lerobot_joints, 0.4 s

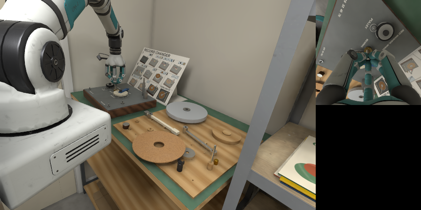R joints -29 56 62 0 62 67, 667 333 117, 0 0 -100, 79 -61 0, 13, tips 0 -14 146, 14 -5 146, 8 12 146, -9 12 146, -14 -5 146. Torso joints 755. Base. Camera -91 -349 436, 81 43 -41, 50 -86 8
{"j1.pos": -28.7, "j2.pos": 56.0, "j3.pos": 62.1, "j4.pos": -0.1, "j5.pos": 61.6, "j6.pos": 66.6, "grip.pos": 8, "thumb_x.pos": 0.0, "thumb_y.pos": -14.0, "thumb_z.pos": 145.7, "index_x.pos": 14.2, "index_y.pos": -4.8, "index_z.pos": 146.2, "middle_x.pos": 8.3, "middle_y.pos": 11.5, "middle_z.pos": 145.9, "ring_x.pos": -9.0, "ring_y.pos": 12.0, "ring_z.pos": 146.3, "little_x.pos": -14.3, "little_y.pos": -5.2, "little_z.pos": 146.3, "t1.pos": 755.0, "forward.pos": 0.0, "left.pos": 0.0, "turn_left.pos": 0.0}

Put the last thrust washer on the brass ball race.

{"j1.pos": -28.7, "j2.pos": 56.8, "j3.pos": 62.0, "j4.pos": -0.1, "j5.pos": 60.9, "j6.pos": 66.6, "grip.pos": 0, "thumb_x.pos": 0.0, "thumb_y.pos": -6.4, "thumb_z.pos": 141.6, "index_x.pos": 1.6, "index_y.pos": -0.9, "index_z.pos": 139.2, "middle_x.pos": 1.7, "middle_y.pos": 1.8, "middle_z.pos": 138.8, "ring_x.pos": -1.8, "ring_y.pos": 1.5, "ring_z.pos": 139.1, "little_x.pos": -2.4, "little_y.pos": -0.9, "little_z.pos": 139.1, "t1.pos": 755.0, "forward.pos": 0.0, "left.pos": 0.0, "turn_left.pos": 0.0}
